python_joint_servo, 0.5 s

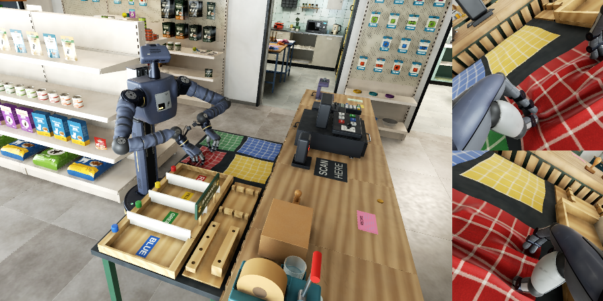R joints 55 45 -77 123 28 -69 76, 480 -83 17, 3 20 -98, 99 13 6, 50, tips 15 14 125, 24 79 125, 6 79 126, -10 40 66, -21 39 59. L joints 59 44 -86 129 18 -79 95, 459 86 17, 11 -18 -98, -99 -5 -10, 0, tips 16 -33 124, 22 -47 124, 8 -47 124, -10 -43 56, -22 -41 51. Torso joints 632. Base. Camera 1464 -1208 929, -50 72 -49, 80 59 5
right.servo_j([0.958, 0.783, -1.345, 2.147, 0.488, -1.204, 1.331])
right.gripper.move(0.050)
right.move_thumb(0.015, 0.014, 0.125)
right.move_index(0.024, 0.079, 0.125)
right.move_middle(0.006, 0.079, 0.126)
right.move_ring(-0.010, 0.040, 0.066)
right.move_little(-0.021, 0.039, 0.059)
left.servo_j([1.028, 0.760, -1.509, 2.246, 0.317, -1.386, 1.653])
left.gripper.move(0.000)
left.move_thumb(0.016, -0.033, 0.124)
left.move_index(0.022, -0.047, 0.124)
left.move_middle(0.008, -0.047, 0.124)
left.move_ring(-0.010, -0.043, 0.056)
left.move_little(-0.022, -0.041, 0.051)
torso.move(0.632)
base.move(0.000, 0.000, 0.000)

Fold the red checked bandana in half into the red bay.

right.servo_j([0.953, 0.777, -1.350, 2.135, 0.472, -1.198, 1.330])
right.gripper.move(0.030)
right.move_thumb(0.015, 0.020, 0.125)
right.move_index(0.024, 0.074, 0.125)
right.move_middle(0.006, 0.072, 0.125)
left.servo_j([1.023, 0.758, -1.515, 2.232, 0.314, -1.379, 1.652])
left.move_thumb(0.018, -0.054, 0.117)
left.move_index(0.020, -0.036, 0.120)
left.move_middle(0.005, -0.039, 0.120)
left.move_ring(-0.010, -0.043, 0.055)
left.move_little(-0.021, -0.041, 0.051)
